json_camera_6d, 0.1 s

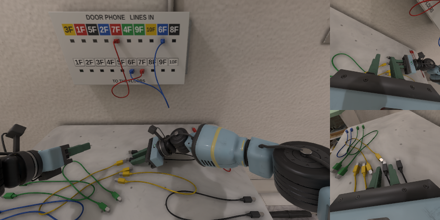R -119 196 550, -87 41 28, 3 -51 86, 20. L -262 119 431, 32 -4 95, 91 -25 -32, 28. Base. Head 2 31. Camera 1205, 0 -86 -51
{"right": {"position": [-0.119, 0.196, 0.550], "rotation": [-0.498, -0.752, -0.432, 0.032, -0.514, 0.857], "gripper": 0.020}, "left": {"position": [-0.262, 0.119, 0.431], "rotation": [-0.250, -0.967, 0.048, 0.912, -0.251, -0.323], "gripper": 0.028}, "base": [0.000, 0.000, 0.000], "head": [0.035, 0.540]}

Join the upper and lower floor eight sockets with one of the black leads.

{"right": {"position": [-0.120, 0.197, 0.551], "rotation": [-0.499, -0.752, -0.431, 0.033, -0.513, 0.858], "gripper": 0.000}, "left": {"position": [-0.262, 0.119, 0.432], "rotation": [-0.250, -0.967, 0.048, 0.912, -0.252, -0.323], "gripper": 0.028}, "base": [0.000, 0.000, 0.000], "head": [0.035, 0.540]}
